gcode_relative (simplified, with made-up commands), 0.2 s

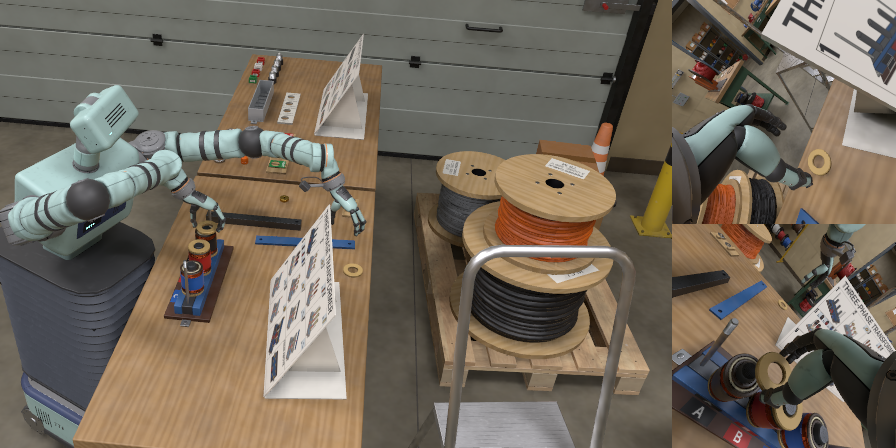R 433 93 975, 1 0 -100, 92 40 0, 52, tips 12 7 105, 18 72 106, 3 72 105. L 751 290 982, -1 0 -100, -100 6 0, 68, tips 12 1 104, 17 -79 105, 3 -79 105. Base. Camera 1437 -1107 2085, -37 73 -58, 87 49 6

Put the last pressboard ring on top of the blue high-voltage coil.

T1 G91 G1 X-15.8 Y15.0 Z-0.8 A0.0 B0.0 C0.7 S37.4
T2 G91 G1 X11.4 Y9.2 Z-43.5 A0.1 B-0.2 C-0.4 S68.2
